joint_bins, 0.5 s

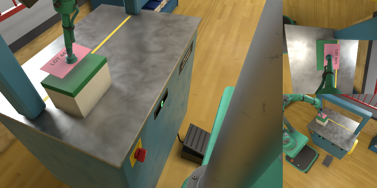R joints -83 12 22 97 -6 35 61, 125 595 913, 1 32 -95, -19 93 31, 0. Torso joints 540. Camera -189 199 1247, 59 35 -73, 43 -90 -8

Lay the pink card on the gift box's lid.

128 138 133 123 133 117 129 0 128
